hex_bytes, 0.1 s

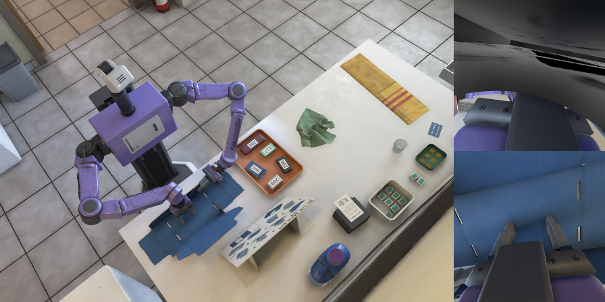R -319 1619 556, 17 96 -21, -77 0 -64, 60. L -268 1596 692, -73 26 -64, 66 0 -75, 5. Base. Camera 1637, -7 87 49, 100 8 0

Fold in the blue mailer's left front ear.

8008008008008008005CE800800800800800800FFF800800800
